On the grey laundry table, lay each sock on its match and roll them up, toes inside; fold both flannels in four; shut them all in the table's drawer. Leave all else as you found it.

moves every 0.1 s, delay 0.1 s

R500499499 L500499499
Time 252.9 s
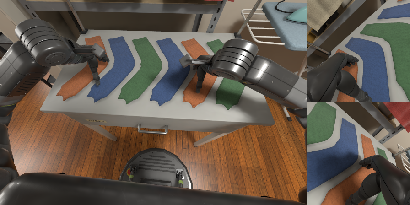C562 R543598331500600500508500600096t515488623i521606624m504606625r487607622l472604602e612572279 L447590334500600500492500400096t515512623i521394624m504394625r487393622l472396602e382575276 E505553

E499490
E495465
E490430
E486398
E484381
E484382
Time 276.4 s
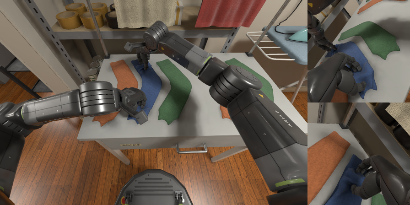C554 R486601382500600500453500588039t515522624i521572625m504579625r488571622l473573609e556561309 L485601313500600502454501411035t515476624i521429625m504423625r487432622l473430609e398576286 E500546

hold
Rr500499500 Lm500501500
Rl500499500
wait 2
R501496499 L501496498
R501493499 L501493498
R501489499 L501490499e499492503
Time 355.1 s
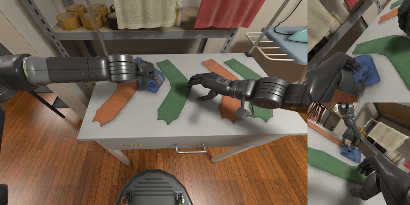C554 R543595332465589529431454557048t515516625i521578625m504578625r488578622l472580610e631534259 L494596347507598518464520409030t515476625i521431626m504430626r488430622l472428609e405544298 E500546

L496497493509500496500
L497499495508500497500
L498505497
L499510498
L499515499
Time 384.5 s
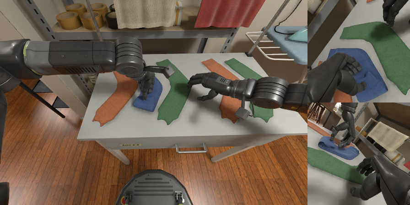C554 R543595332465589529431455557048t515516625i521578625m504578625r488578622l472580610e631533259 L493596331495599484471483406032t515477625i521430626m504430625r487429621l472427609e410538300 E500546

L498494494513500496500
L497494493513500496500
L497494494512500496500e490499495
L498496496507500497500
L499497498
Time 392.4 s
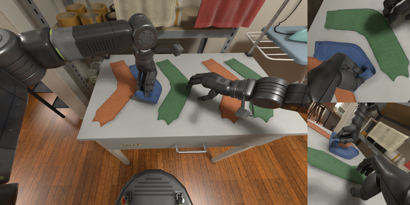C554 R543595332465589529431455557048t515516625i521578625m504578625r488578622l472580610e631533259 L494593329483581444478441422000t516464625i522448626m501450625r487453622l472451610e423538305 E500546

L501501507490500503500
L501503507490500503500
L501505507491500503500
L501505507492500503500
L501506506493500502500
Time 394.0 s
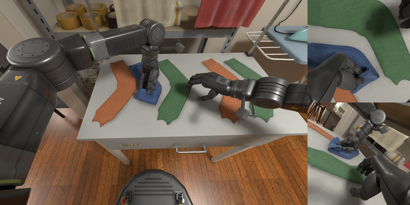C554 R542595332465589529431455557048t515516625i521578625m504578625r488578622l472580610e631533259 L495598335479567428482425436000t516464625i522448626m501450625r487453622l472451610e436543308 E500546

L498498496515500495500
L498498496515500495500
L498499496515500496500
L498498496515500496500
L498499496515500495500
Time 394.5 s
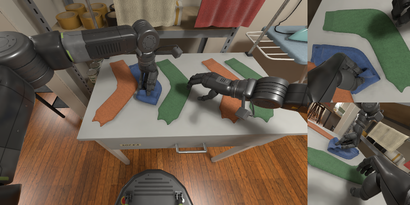C554 R543595332465589529431455557048t515516625i521578625m504578625r488578622l472580610e631533259 L495598335484584448477445420000t516464625i522447626m501450625r487453622l472451610e425539305 E500546

L498499496514500495500
L499499497509500497500
hold
hold
L500498498504500499500t504464482
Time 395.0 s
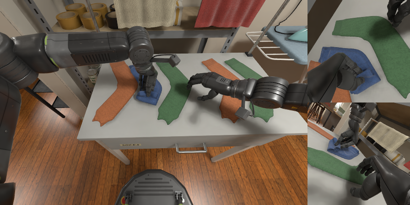C554 R543595332465589529431455557048t515516625i521578625m504578625r488578622l472580610e631533259 L495598334489593464474462411000t516463625i522447626m501449626r487453622l472451610e419538304 E500546

L500497498508500497500t502475489i498514494m503504497r499493501l499494501
L500496499511500496500t500498498i499495499m502489500r499484501l498482501
L500497502511500496500t499515500i500484500m501485500r499478500l500475500
L500496503511500497500t499518501i500482499m501482500r500485499l501483499e494496497
L501495504511500497500t500518500i500484498m501486499r501492499e494495497
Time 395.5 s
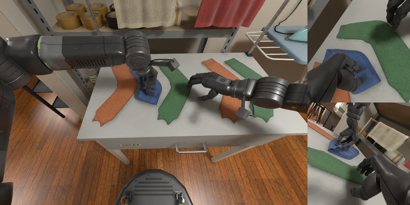C554 R543595332465589529431455557048t515516625i521578625m504578625r488578622l472580610e631533259 L496598335493597475473474407011t515466624i521440626m503440626r486438623l471434611e416538302 E500546

L501494504511500497500t500507500i500494499m501493500r501494499l501497499
L500497504511500496500t500501500
L500497503511500496500t500498500
L499497501511500496500
L500494500511500497500
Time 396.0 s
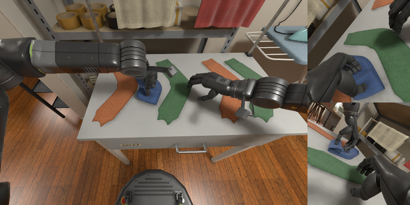C554 R543595332465589529431455557048t515516625i521578625m504578625r488578622l472580610e631533259 L496596338498600493472493404039t515480624i521427625m504427626r487427621l472425609e412537301 E500546

L500491500510500497500
L500489501507500498500
L499489501
L499490501
L499491500
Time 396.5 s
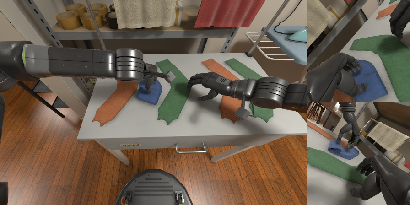C554 R543595332465589529431455557048t515516625i521578625m504578625r488578622l472580610e631533259 L497593339502600507472507404038t515480624i521427625m504427626r487427621l472425609e410537300 E500546

hold
L499497499
hold
hold
L498499494502500500500t500501500i500499500m500499500r500499500l500499500
L496499488503500499500
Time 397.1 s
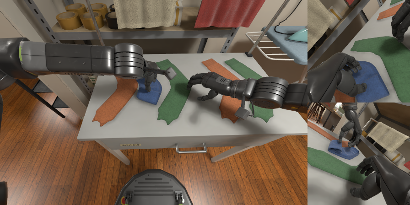C554 R543595332465589529431455557048t515516625i521578625m504578625r488578622l472580610e631533259 L497591339502600506472507404038t515480624i521427625m504427626r487427621l472425609e410536300 E500546

L494499482505500498500e493499496
L494499481505500498500e492499496
L494500481506501498500e493502496
L494500482507501498500e492504496
L494501483507501498500
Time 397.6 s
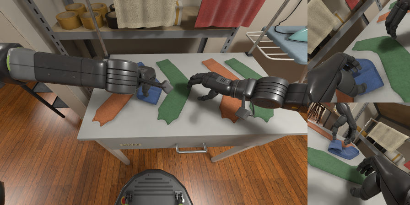C554 R543595332465589529431455557048t515516625i521578625m504578625r488578622l472580610e631533259 L495591332504599515472516405039t515480624i521426625m504426626r487426621l472424609e407536298 E500546

L495501485508501498500
L496502490507500498500
L498503493506500498500
L499506497504500498500
L500510498
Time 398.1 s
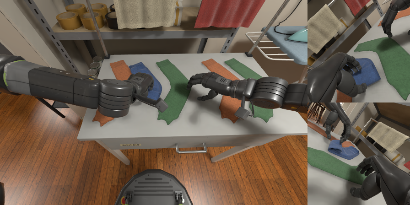C554 R543595332465589529431455557048t515516625i521578625m504578625r488578622l472580610e631533259 L494592327508596526472527408039t515480624i521426625m504426626r487426621l472424609e404539297 E500546

L499514500
L500515501
L500515501e502507502
L500513501
L500508500
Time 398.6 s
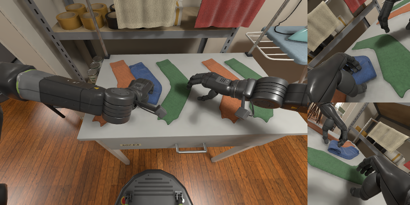C554 R543595332465589529431455557048t515516625i521578625m504578625r488578622l472580610e631533259 L494599328508596527472528408040t515480624i521426625m504426626r487426621l472424609e405544298 E500546

hold
L499500499
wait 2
Lm500501499
L499499500t500495500i500504500m500506499r500504500l500505500
L499499501m500505500
Li500504500m500504500r500504500l500505500
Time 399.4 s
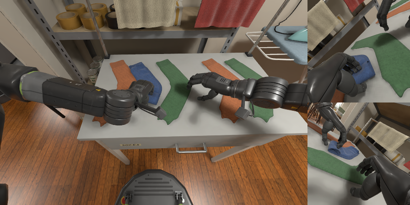C554 R543595332465589529431455557048t515516625i521578625m504578625r488578622l472580610e631533259 L494600328508596527472528408035t515478624i521428625m504429625r487428621l472427609e405545298 E500546

L500499501t500496500i500504500m500505500r500504500l500505500
L500499501t500496500i500504500m500505500r500504500l500505500
L500499501t500496500i500504500m500505500r500504500l500505500
L500499501t500496500i500504500m500505500r500504500l500505500
L500499501t500496500i500504500m500505500r500504500l501505500
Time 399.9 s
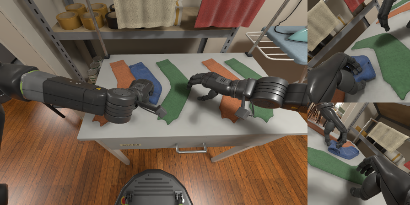C554 R543595332465589529431455557048t515516625i521578625m504578625r488578622l472580610e631533259 L494600329508596527472528408023t515472624i521434625m504434625r487434621l472435609e405545298 E500546

L500499501t500496500i500505500m500506500r500504500l501505500
L500499501t500496500i500505500m500506500r500504500l500505500
L500499501t500496500i500505500m500506499r500504500l500505500
L500499501t499495500i500505500m500507499r500504500l500505500
L499499501t499495500i500506500m500507499r500505500l500505500
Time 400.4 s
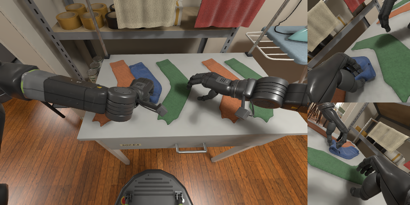C554 R543595332465589529431455557048t515516625i521578625m504578625r488578622l472580610e631533259 L495600330508596527472528408012t516467625i521440626m504441626r487440621l472443609e405544298 E500546

L499499501t500494499i500506499m500506499r500505500l500505500
L499499501t500492499i500507499m500507499r500505500l500505500
L500499501t500494499i500507499m500507499r500505500l500504500
L500499502t500497499m500502499r500505500
Li500507499r500506500
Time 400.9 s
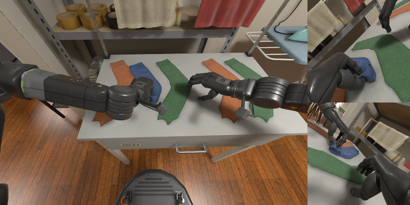C554 R543595332465589529431455557048t515516625i521578625m504578625r488578622l472580610e631533259 L495599331508596527472528408006t515467626i521446626m504446627r487447622l472450609e405544298 E500546

L499499501i500507498r501505500
Lt500488497i499505498m500504498
Lt502474491i498510495m501508497
L499500500t504463484i498516492m501511495r500502499
Lt505461481i498520491m501511495
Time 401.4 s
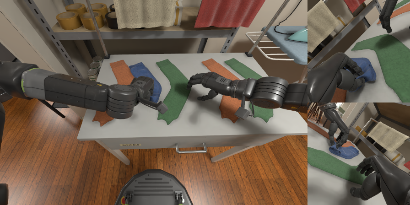C554 R543595332465589529431455557048t515516625i521578625m504578625r488578622l472580610e631533259 L495599331508596527472528408003t515465625i521447626m504447626r488451622l472451609e406544298 E500546

Lt505462481
hold
Lt505462481i499521490m501511494
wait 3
L500499499498499501500
L500498498496498501500
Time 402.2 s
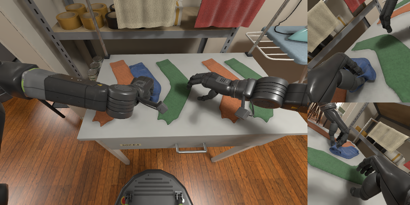C554 R543595332465589529431455557048t515516625i521578625m504578625r488578622l472580610e631533259 L495599331508596527472528408002t516464625i522448626m504447626r487452622l472451609e406544298 E500546

L501496497494496502500
L501496496493496502500
L501496497493495502500
L500496498492495502500
L500495498491495502500
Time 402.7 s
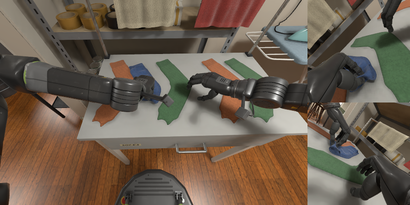C554 R543595332465589529431455557048t515516625i521578625m504578625r488578622l472580610e631533259 L495598330504598517477518404002t516464625i522448626m503447626r487452622l472451609e409542300 E500546

L500494499491496502500e507489502
L500494500490496501500
L500494501489496501500
L500495500488496502500
L500495501488496502500
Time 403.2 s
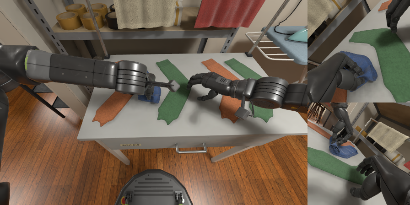C554 R543595332465589529431455557048t515516625i521578625m504578625r488578622l472580610e631533259 L496596330501600500484501401002t515464625i522448626m503447625r487452622l472451609e412538301 E500546

L500495501488496502500
L500495501488496502500
L500495501488496502500
L500496502487496501500
L500496503487496501500
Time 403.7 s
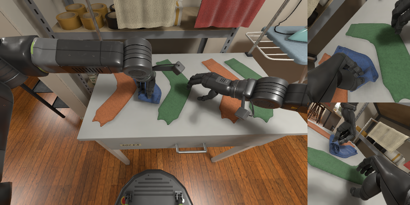C554 R543595332465589529431455557048t515516625i521578625m504578625r488578622l472580610e631533259 L496594330498598480491480402002t515464625i522448626m504448625r487452622l472451609e415536302 E500546

L500496504486497501500
L500496505487497501500
L500497507486497500500
L500497507487497500500e512501504
L499497508487497500500e512501504
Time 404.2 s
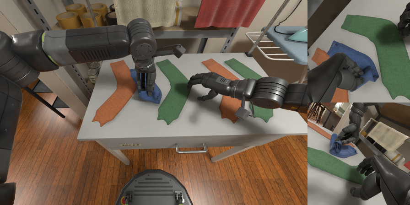C554 R543595332465589529431455557048t515516625i521578625m504578625r488578622l472580610e631533259 L496593332499591458496458409002t515464625i522448626m504448625r487452622l472451609e419537304 E500546

L499497508488497501500
L500498508488497501500
L500500507488497501500
L500500507488498500500
L500501507488498500500
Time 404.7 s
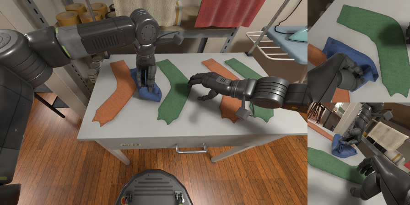C554 R543595332465589529431455557048t515516625i521578625m504578625r488578622l472580610e631533259 L497592335500580440501440420001t515464625i522448626m504448625r487453622l472451609e425539306 E500546

L500502507489498500500
L500504507490498500500
L499505507491498500500
L500505507491498499500
L499506506492499500500
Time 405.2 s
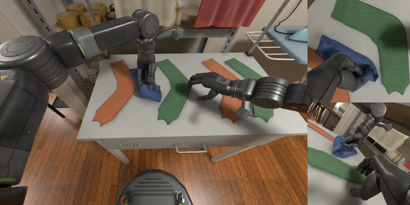C554 R543595332465589529431455557048t515516625i521578625m504578625r488578622l472580610e631533259 L497593338503569427503427431001t515464625i522448626m504448625r487453622l472451609e433542307 E500546

L500509506493499500500
L499511505495500500500
L500509503497500499500
hold
L499499499500500500500
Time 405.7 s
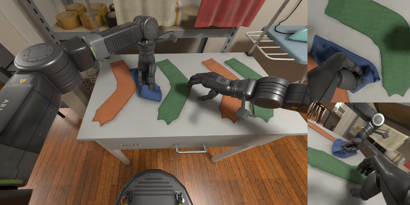C554 R543595332465589529431455557048t515516625i521578625m504578625r488578622l472580610e631533259 L497597341504561421503421439001t515464625i522448626m504448625r487453622l472451609e439546308 E500546

hold
L499499499
hold
L499499499503500500500
L499498497509500500500
L499497496513500500500e482489498
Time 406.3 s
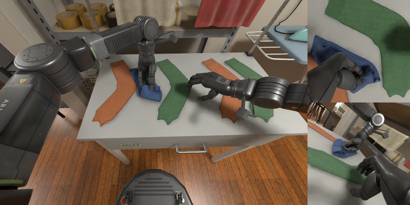C554 R543595332465589529431455557048t515516625i521578625m504578625r488578622l472580610e631533259 L497598341504563423503422437001t515464625i522448626m504448625r487453622l472451609e438546308 E500546

L499497495515500500500
L499498496513500500500
hold
hold
hold
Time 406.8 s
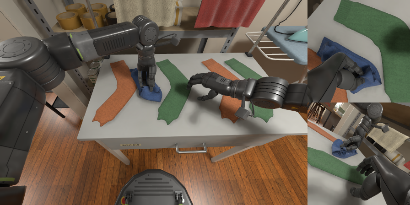C554 R543595332465589529431454557048t515516625i521578625m504578625r488578622l472580610e631533259 L497598340503577436504436424001t515464625i522448626m504448625r487453622l472451609e430542307 E500546

hold
L499497500507500500500t504463482i498519491m501510495
L498495501514500501500t503474489i498510495m501503498r499494501l499494501
L498494503519500501500t501497497i500492500m501489500r499484501l498485501
L498496505520500501500t501514500i501480500m501482501r499476500l500478500
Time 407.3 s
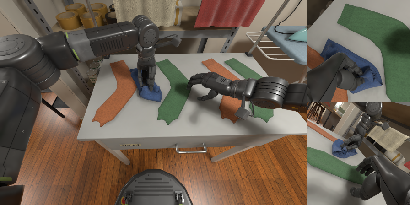C554 R543595332465589529431455557048t515516625i521578625m504578625r488578622l472580610e631533259 L497597341502583445504444417002t515464625i520446626m504446625r487449622l471447610e428541306 E500546

L499497506520499501500t500519500i501482499m500486499l501481499
L499497507519499501500t500518500i500485499m500488499r501489499
L499496506519500500500t500507500i500495500m500494500l501494499
L498496506519500500500t500501500r501498500e493491497
L498496504519500501500l501499500
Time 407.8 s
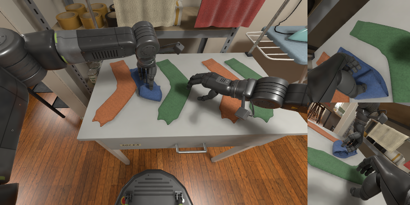C554 R543595332465589529431455557048t515516625i521578625m504578625r488578622l472580610e631533259 L497596345501597474505474404041t515482624i521425625m504426625r487427622l472424609e423537305 E500546

L499495502519500501500i500501500
L500492499519500501500t500499500
L499488499518500500500
L499486500512500500500
L499488500
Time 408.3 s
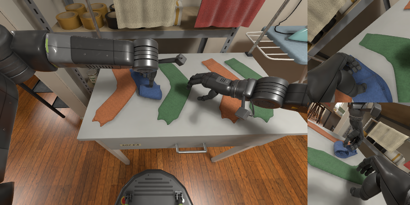C554 R543595332465589529431455557048t515516625i521578625m504578625r488578622l472580610e631533259 L497593348500600505505505400039t515480624i521426626m504426626r487426622l473424609e421534304 E500546

L499488500
L499489500
hold
L499496499
hold
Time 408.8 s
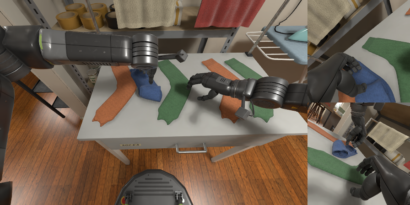C554 R543595332465589529431455557048t515516625i521578625m504578625r488578622l472580610e631533259 L496589348499600507505507400039t515480624i521426626m504426626r487426622l473424609e420531303 E500546

hold
hold
hold
hold
L499499492502502500500
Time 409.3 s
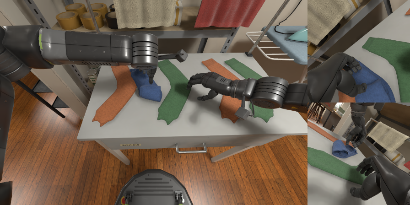C554 R543595332465589529431455557048t515516625i521578625m504578625r488578622l472580610e631533259 L496589348499600506505506400039t515480624i521426626m504426626r487426622l473424609e420531303 E500546

L499499484504503500500e495497498
L498499477506504500500e491494496
L497499475506505499500
L497499474507506499500
L497501475508506499500
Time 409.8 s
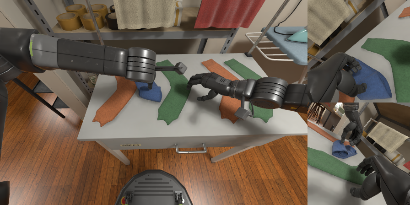C554 R543595332465589529431454557048t515516625i521578625m504578625r488578622l472580610e631534259 L496589340501599514499514401039t515480624i521426626m504426626r487426622l473424609e418531302 E500546

L497501478508507500500
L498501480508507500500
L498501484508507500500
L498502488509506499500
L498505493506505499500e497503499
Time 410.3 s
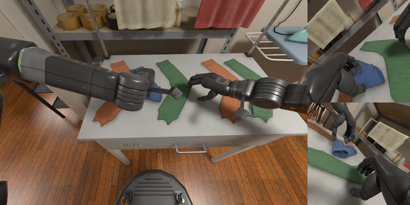C554 R543596332465589529431455557048t515516625i521578625m504578625r488578622l472580610e631534259 L496590332503596528488528405039t515480624i521426626m504426626r487426622l473424609e414532301 E500546

L499510497503503500500
L499515500
L500520501
L500521501
L500519502
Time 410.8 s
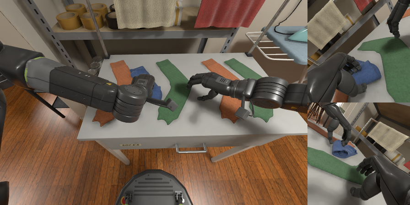C554 R543595332465589529431455557048t515516625i521578625m504578625r488578622l472580610e631533259 L496596331505595531485532406039t515480624i521426626m504426626r487426622l473424609e413535301 E500546

L499511501
hold
L499500499
Lm500501500
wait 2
L499499500t500498500i500503500m500503500r500503500l500502500
L499499501t500496500i500505500m500505500r500505500l500505500
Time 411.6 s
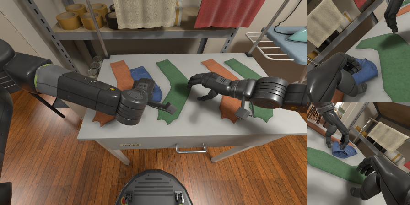C554 R543595332465589529431455557048t515516625i521578625m504578625r488578622l472580610e631533259 L496600332504595531485532406039t515480624i521426625m504426625r487426622l473424609e414539302 E500546

L499498502t500496500i500505500m500505500r500505500
L500498502t500496500i500506500m500506500r500505500l500505500
Lt500496500i500506500m500506500r500505500l500505500
L500499501t500496500i500506500m500506500r500505500l500505500e501497500
L499499501t500496500i500506500m500506500r500506500l500505500e501497500
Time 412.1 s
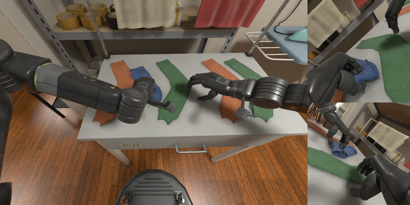C554 R543595332465589529431455557048t515516625i521578625m504578625r488578622l472580610e631533259 L496600333505595531485532406026t515475624i521434626m504434626r487433622l472431609e414539302 E500546

L499498502t499496500i500507499m500506499r500506500l500505500e501498500
L499499501t499496500i500507499m500506499r500506500l500505500
L500498502t500495500i500506500m500506500r500506500l500505500
L500499501t500495500i500505500m500505500r500506500l500505500
L500499501t500494500i500506500m500506500r500506499l500505500
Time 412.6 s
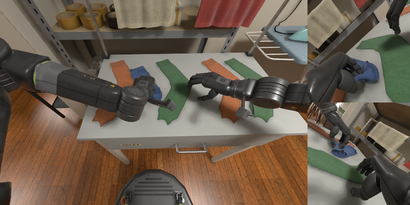C554 R543595332465589529431455557048t515516625i521578625m504578625r488578622l472580610e631533259 L496599334504595531485532406014t515470625i521442626m504441626r487442622l472439609e414538302 E500546

L499499501t500493499i500507499m500507499r500506499l500505500
L499499502t500492499i500508499m500507499r500506500l500506500
L499499502t500496499i500508498m500508499r500505500l500506500
L500499501t500495499m500506499r500504500l501505500
Lt501481494i499510496m501506496
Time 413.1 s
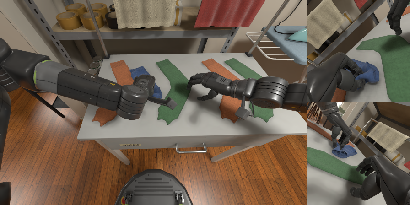C554 R543595332465589529431455557048t515516625i521578625m504578625r488578622l472580610e631533259 L496599335504595531485532406007t515469626i521447626m504447627r487450622l472448609e414538302 E500546

L499500500t503467487i498516493m501509494
L499500500t505458480i497521490m501511493
Lt504460481
hold
hold
